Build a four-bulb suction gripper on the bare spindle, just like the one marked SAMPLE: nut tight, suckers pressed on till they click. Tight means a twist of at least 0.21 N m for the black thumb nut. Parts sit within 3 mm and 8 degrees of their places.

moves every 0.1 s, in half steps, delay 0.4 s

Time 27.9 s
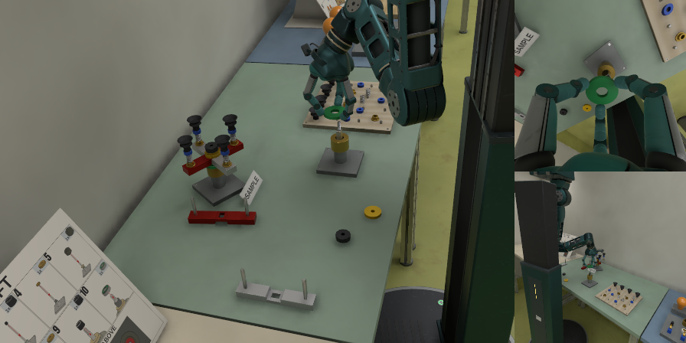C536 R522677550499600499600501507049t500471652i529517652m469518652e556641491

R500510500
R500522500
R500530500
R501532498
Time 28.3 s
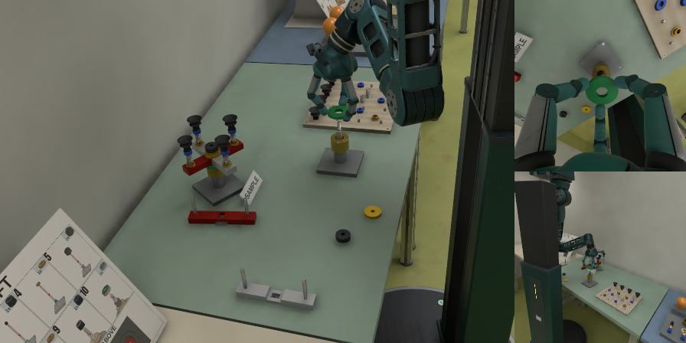C536 R524678551500600500600500504049t500471652i529517652m469518652e555641491

R500534500
R500532500
R500524500
R498516499
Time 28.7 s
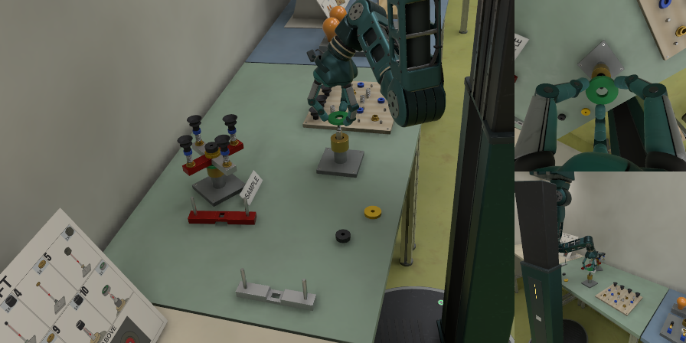C536 R524683551500600500600500504049t500471652i529517652m469518652e555641490

R498512499
R500510500
R500506500
R500502500
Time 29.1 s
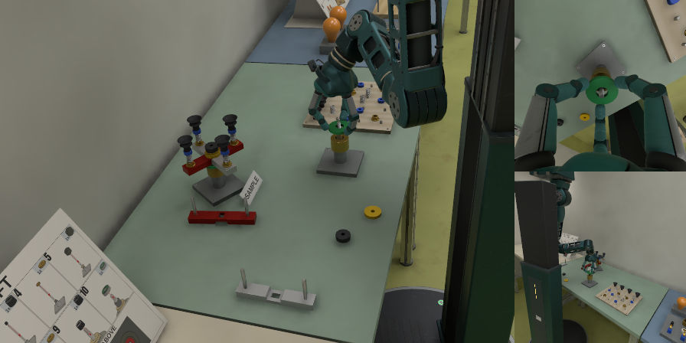C536 R524689551500600500600500504049t500471652i529517652m469518652e556640489

hold
hold
R500508500
R500518500
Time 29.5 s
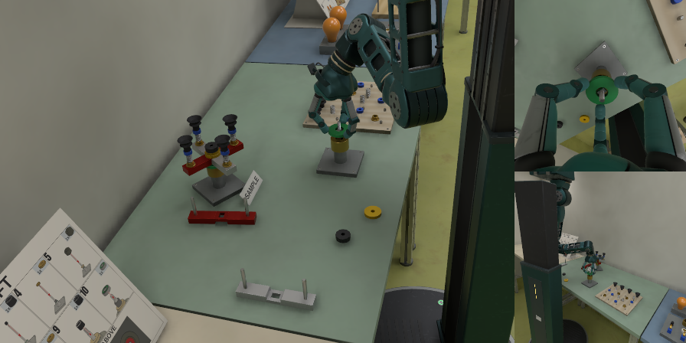C536 R524691551500600500600500504049t500471652i529517652m469518652e556640488

R500520500
R500516500
R500510500
hold
hold
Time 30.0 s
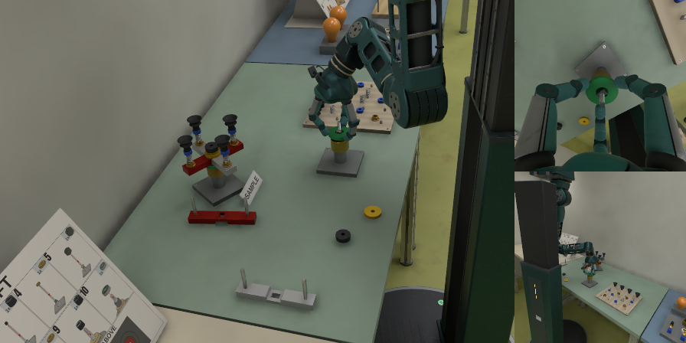C536 R524693551500600500600500504049t500471652i529517652m469518652e556640488

R500500500500504500500t500504498i494496498m505497499
R500500500500506500500t500501500i498499500m502499500
R500500500500506500500t500499500i501500500m499500500
R500496500500506500500t500499500i501501500m499501500
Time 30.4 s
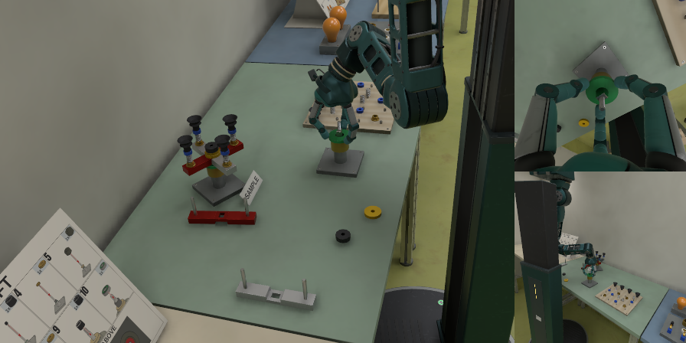C536 R524695551500600500600500504049t500471652i529517652m469518652e556640488

R500482500t500498500i502501500m498501500
R499466498500500500500t500498500i502501500m498501500
R486454490500494500500t500491500i505503500m494503500
R468452479500484500500t500486500i509505500m490506500
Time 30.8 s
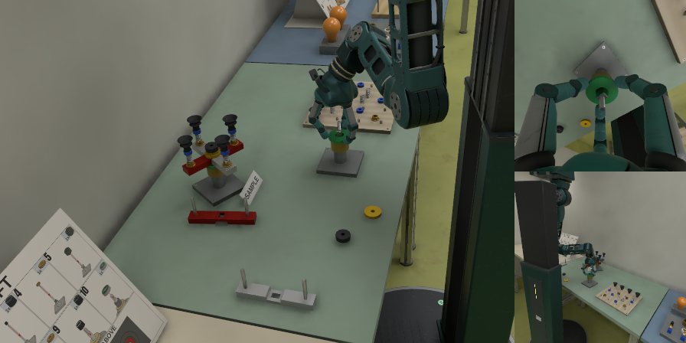C536 R524695551500600500600500500051t500470653i530517653m468518652e556640487

R445470457499472502500t500485500i510506500m489506500
R428490437499464502500t500491500i507504500m493504500
R424500422499460502500m498501500
R427500415499460504500m502499500
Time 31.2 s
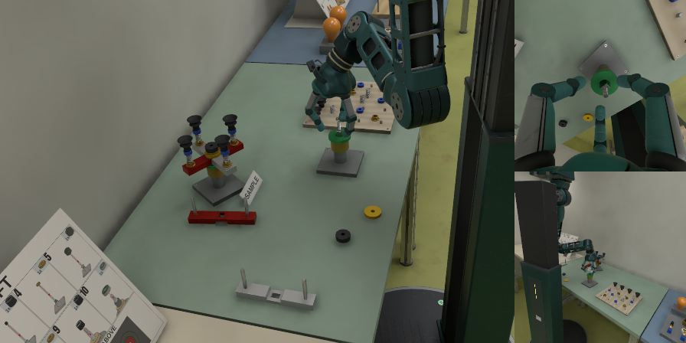C536 R522687550500600500600500502061t500464653i534519653m464521652e557640487

R435502408499460504500
R443504404497462503500
R452504398497462503500
R459502396497462503500
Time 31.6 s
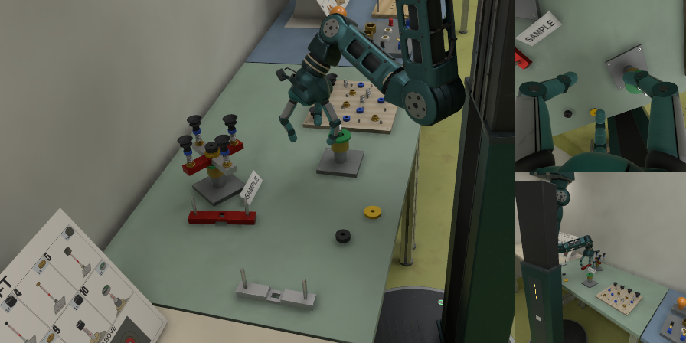C536 R507684536499600500596500528081t500452653i542524653m456525652e563640490

R467504392498464501500
R473504391498466501500
R482506390495466503500
R486506389495466503500
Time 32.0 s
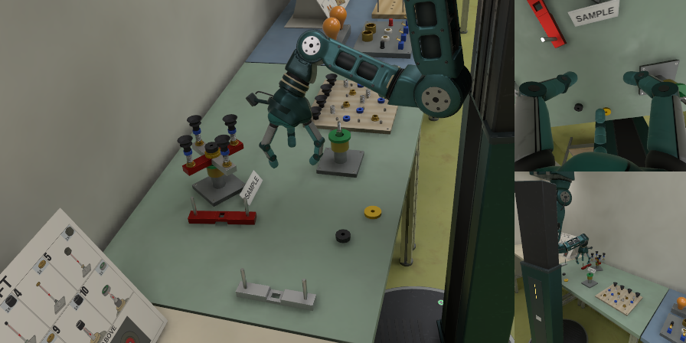C536 R495685516498600500584501554080t500452653i542524653m458524652e569640497

R490506388496466501500
R495506387498468501500
R499508388496468501500
R501510388496470501500
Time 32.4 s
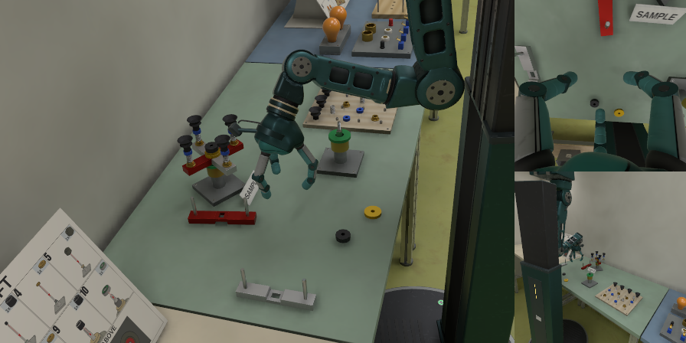C536 R490686493498600498568503573080t500452653i542524653m458524652e568641505

R499514388496472501500
R498516392496472501500
R497520402496476501500
R497524417496480501500
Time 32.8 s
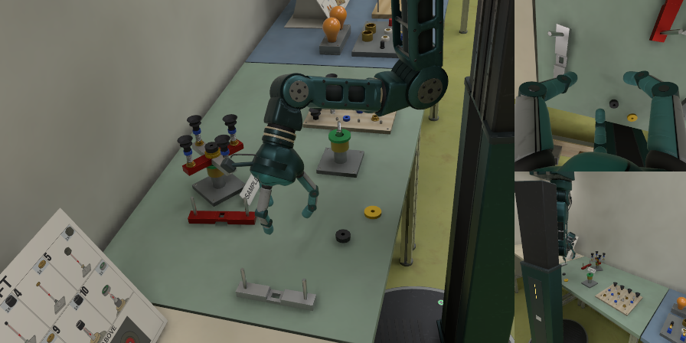C536 R488687469498600497548504587080t500452653i542524653m458524652e561642509

R498528446496488501500
R498528475498494501500
R500520494498498499500
hold
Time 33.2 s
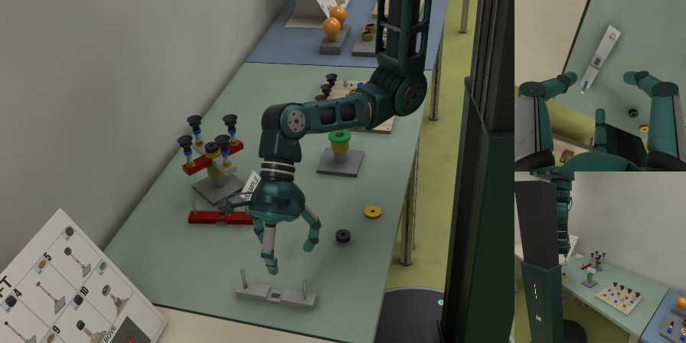C536 R488691448498600495531505595080t500452653i542524653m458524652e550642505

hold
hold
Rt500503501i504502500m496502500
hold
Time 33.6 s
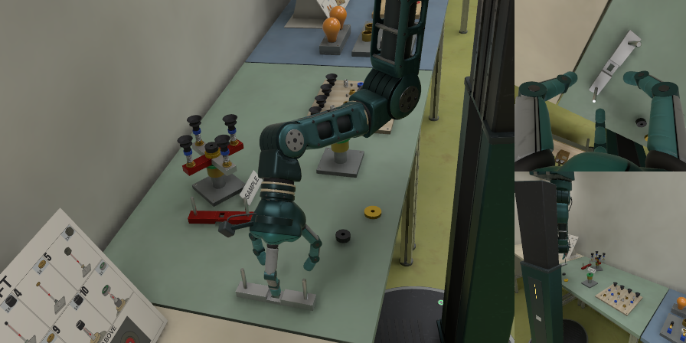C536 R488696442498600494527506596080t500452653i542524653m458524652e546642502

Rt500503501i504503500m496502500
Rt500504500i504503500m496502500
Rt500505500i504503500m496502500
Rt500505500i504503500m496503500
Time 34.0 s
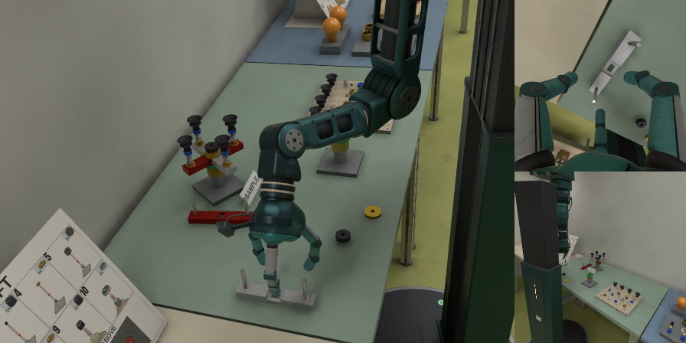C536 R487696442498600493527507596081t500453653i543525653m457525652e546642502

Rt500504500i504503500m496502500
Rt500504500i504503500
Rt500504500i504503500m498501500
Rt500504500i504503500
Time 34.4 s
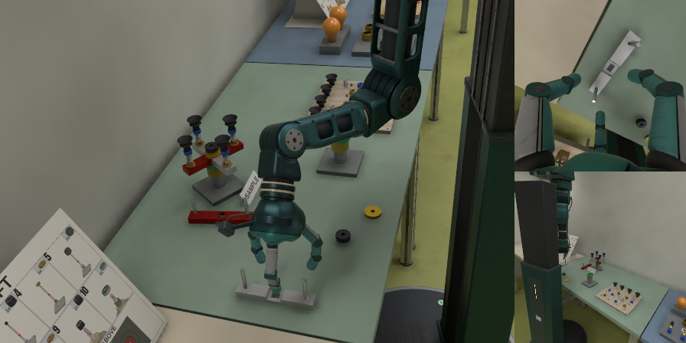C536 R487696442498600493527507596085t500459654i548528653m452528652e546642502

Rt500504500i504503500
Rt500504500i504503499
R500502500t500511499i506504500
R499508502i505503500
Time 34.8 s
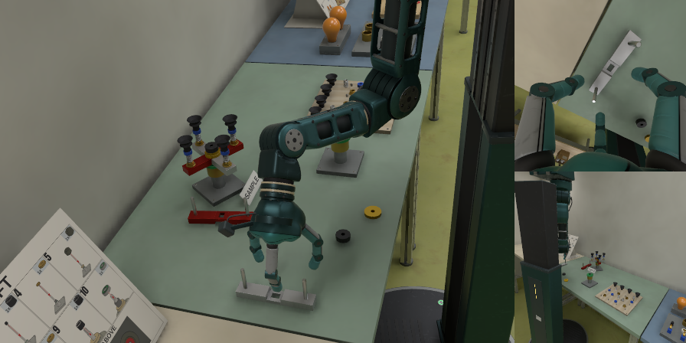C536 R487696442498600493527507596088t500464654i553531653m449530652e546642502

R499516502
R499528502
R499538502
R499546502
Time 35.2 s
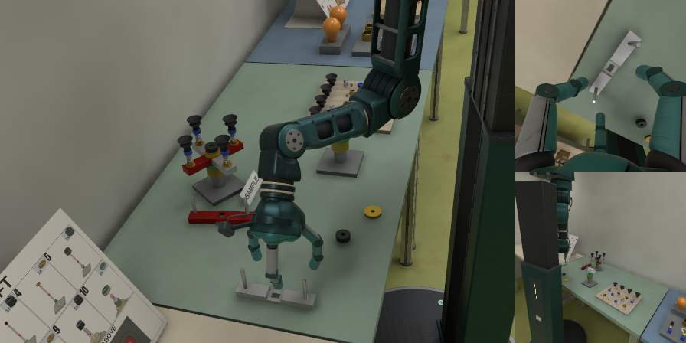C536 R487696442498600493527507596087t500473653i560534653m449530652e546642502

R499550502
R500548500
R500540500
R500530500
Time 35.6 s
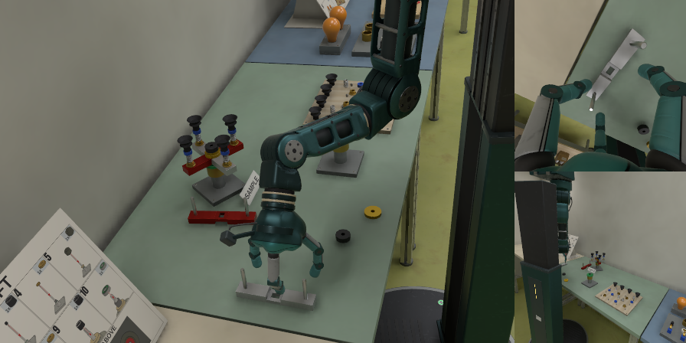C536 R487703443498600494527507596086t500477653i561535653m449530652e546642502

R500520500
R500510500
hold
hold
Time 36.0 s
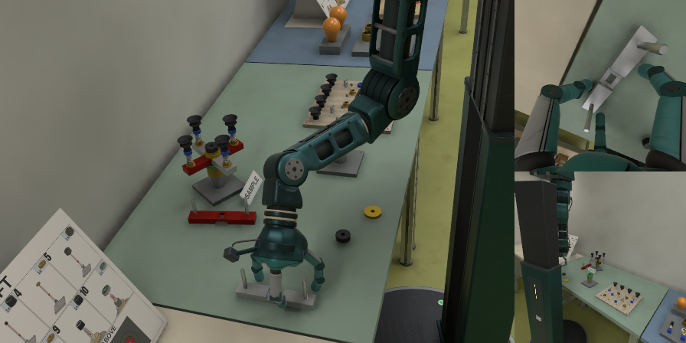C536 R487712443498600494527507596086t500477653i561535653m449530652e545642501

Rt500510500i493496500m510494500
Rt500508502i492495501
Rt500509501i492495500
Rt500508499i494496499
Rt500512497m503498500
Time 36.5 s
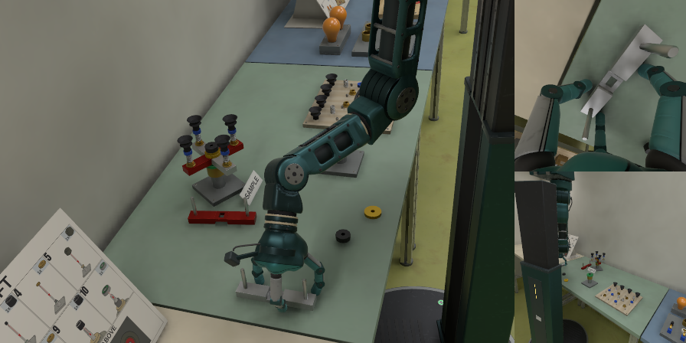C536 R487714443498600493527507596086t500477653i561535653m449530652e545642501

Rt500516495i497498500m504497500
Rt500518493i495497500m506497500
Rt500521489i493496500m508496499
Rt500522487i491495500m509495499
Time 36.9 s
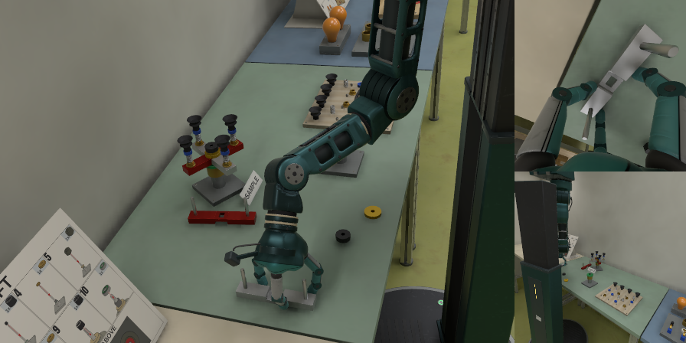C536 R487714443498600493527507596066t500486654i552530653m457525653e545642501

Rt500521487i489494499m511494498
hold
hold
R500482500
R499462504
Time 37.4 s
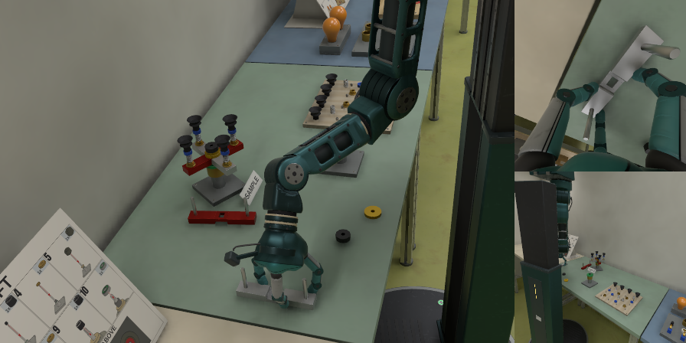C536 R487714443498600493527507596064t500489654i552530652m456525653e545642501

R494438515499508502500
R489424532500516500500
R483422557500526500500
R477430579500534500500
R475442593500538500500
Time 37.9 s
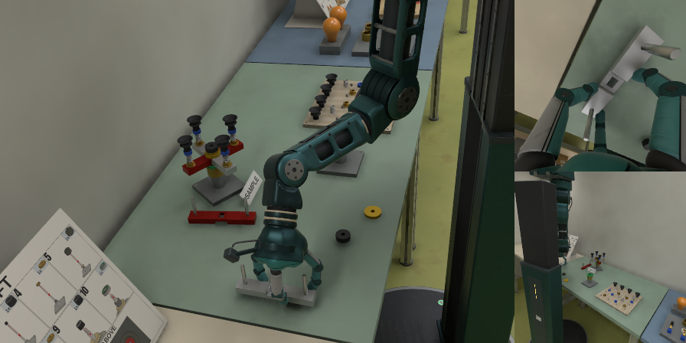C536 R487710443498600493527507596064t500489654i552530652m457525652e546642502

R478454600502540501500
R482464607502540501500
R488470608502538501500
R494474610502538501500
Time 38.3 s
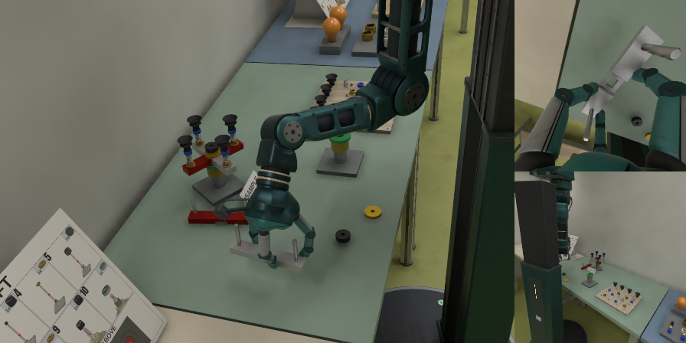C536 R484695454497600493544508590064t500489654i552530652m457525652e551642506

R499476612502538501500
R510480612502538499500
R516482612502536499500
R525484610502536501500
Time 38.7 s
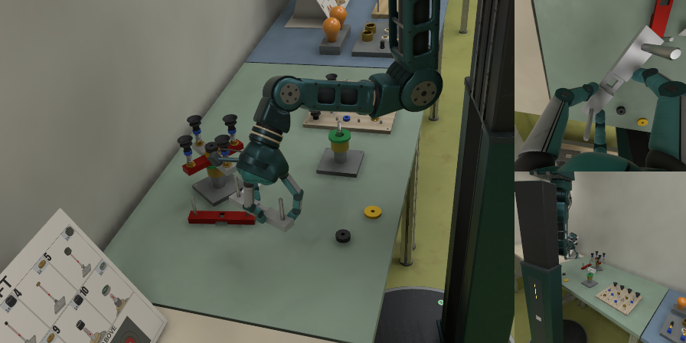C536 R481687477495600494567508574064t500489654i552530652m457525652e559642508

R533486608502538501500
R542486606502540499500
R549488602502540499500
R559488596504540499500
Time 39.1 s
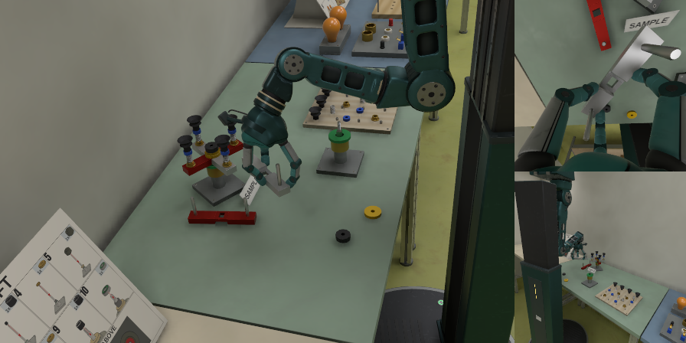C536 R483682500494600496585508552064t500489654i552530652m457525652e565641505

R567488590502540499500
R577488583502542499500
R584488574502544499500
R585490560502542499500
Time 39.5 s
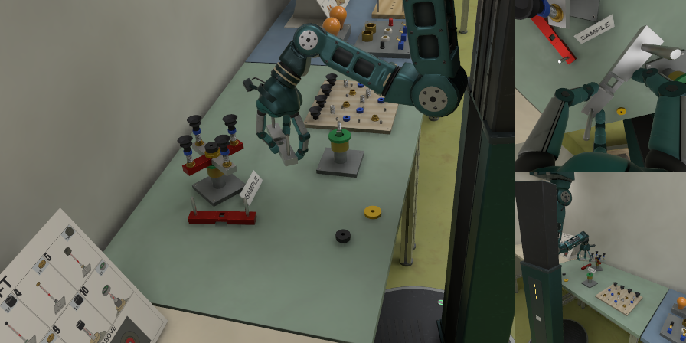C536 R492679522493600497596508526064t500489654i552530652m457525652e568640497

R579492546502538499500
R558500530502530499500
R537506516501520498500
R517506507
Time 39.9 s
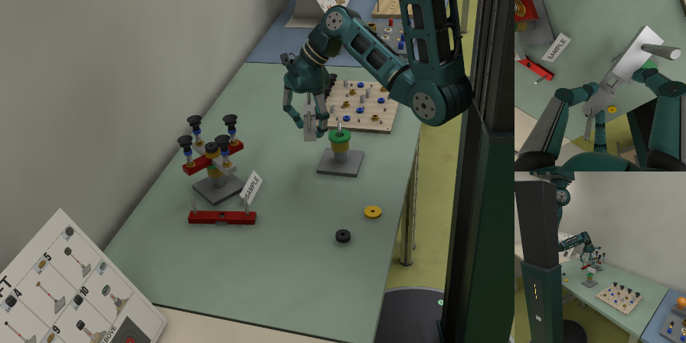C536 R508676539492600500600508496064t500489654i552530652m457525652e565639487

R505502503
R501500502502500499500
hold
hold
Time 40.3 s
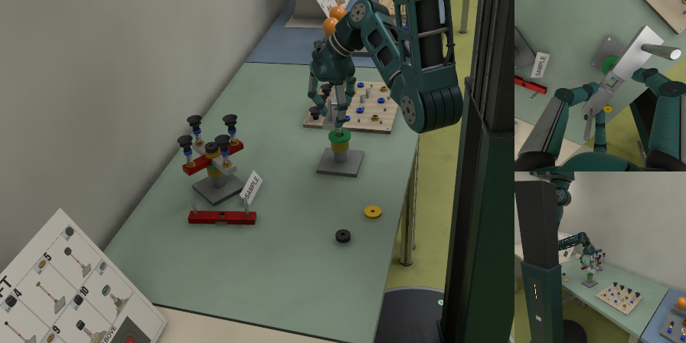C536 R521676546492600501596508474064t500489654i552530652m457525652e560638480

R501510498
R501522498501500498500
R500532500
R499534502
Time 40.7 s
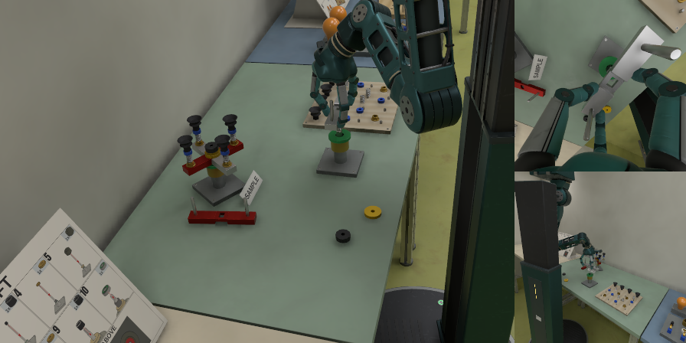C536 R521676546493600502596507473064t500489654i552530652m457525652e559638479

R500536500
R500536500
R502526501
R502516501
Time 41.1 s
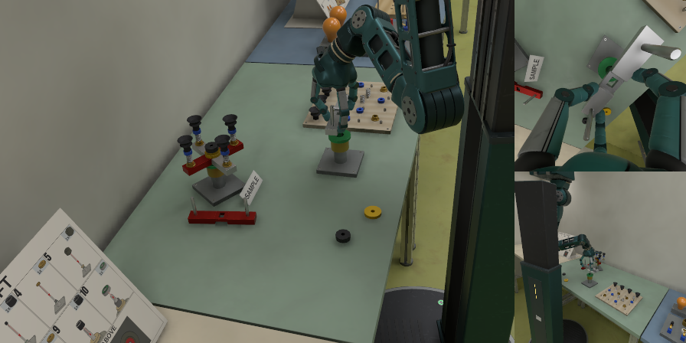C536 R521681546494600502596506473064t500489654i552530652m457525652e560637478

R500510500500500500500
R500508500
R500506500
hold
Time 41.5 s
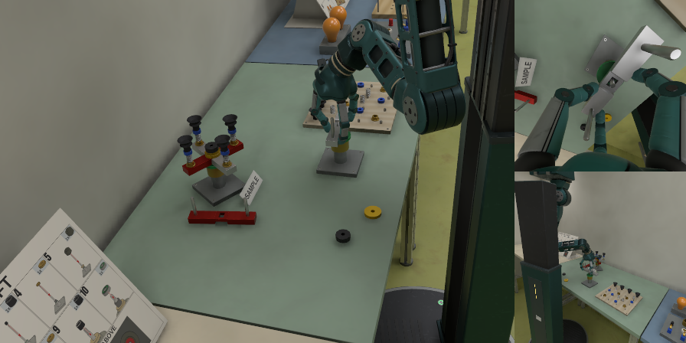C536 R521688546494600502596506473064t500489654i552530652m457525652e560637477

hold
hold
R500502500
R500508500
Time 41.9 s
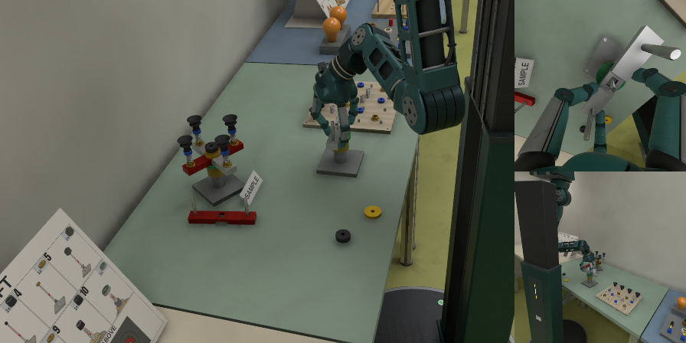C536 R521690546494600502596506473064t500489654i552530652m457525652e560637477

R500508500
R500504500
R502504499500498500500
R502504499500496500500
R501502498500496500500
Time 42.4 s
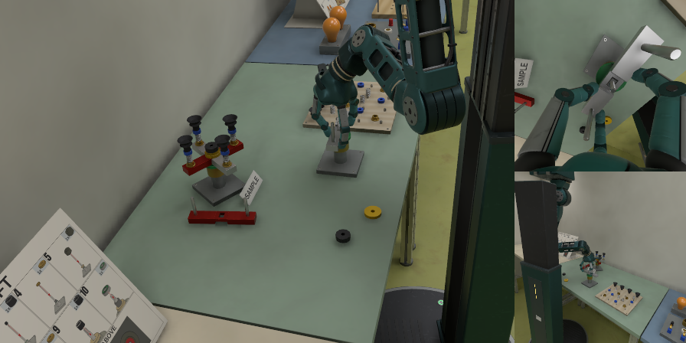C536 R521691546494600502596506473064t500489654i552530652m457525652e560637477

hold
hold
Rt500492499i508505500m491505500
Rt500492498i512507498m485508499
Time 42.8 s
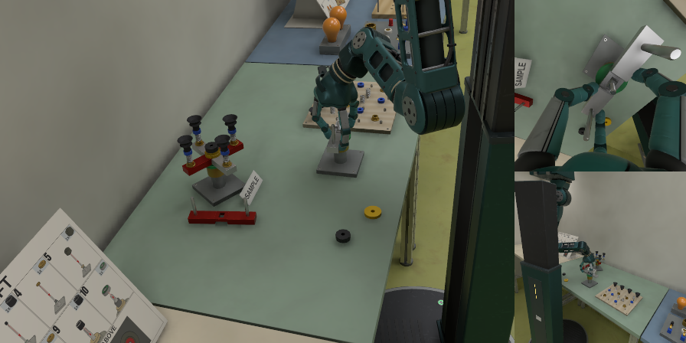C536 R521692546494600502596507474064t500489654i552530652m457525652e560637477

Rt500492498i514508497
Rt500491499i509505499m491505499
R499500502t500492500i502501501m501500500
Rt500496501i498499502m505497501
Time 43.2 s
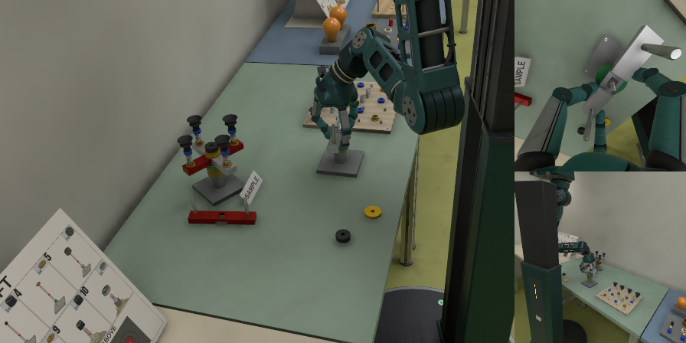C536 R522692546494600502597506475071t500485653i554531652m454527652e560637477

Rt500500501i496498502
R500500500
Rt500502500
hold
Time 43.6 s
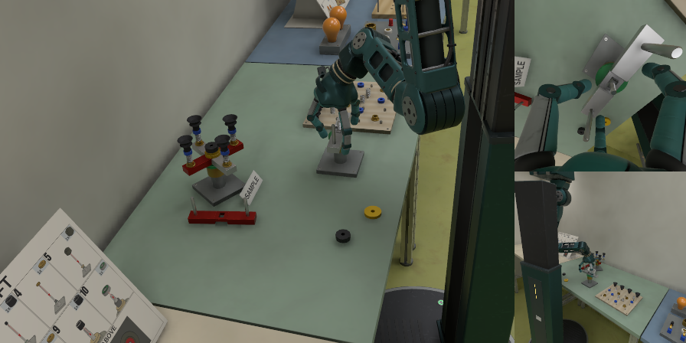C536 R522692546494600502597506475093t500475652i565537651m444532652e560637477

hold
R502486501
R504470499
R505454497
R504444499
R502446499
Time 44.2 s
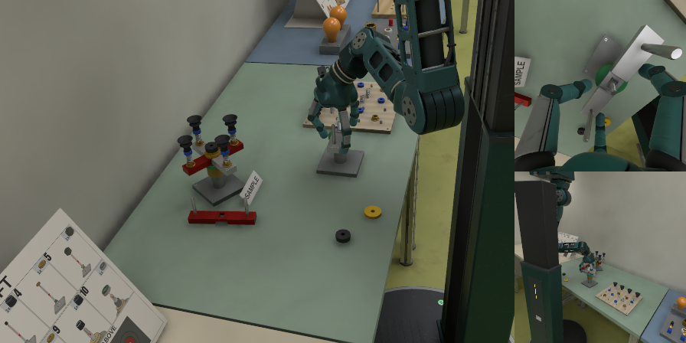C536 R522692546494600502597507475087t500476652i562536652m448530653e560637477

R500450500500498500500
R490438506500492500500
R478422511500482500500
R456420519507464506500
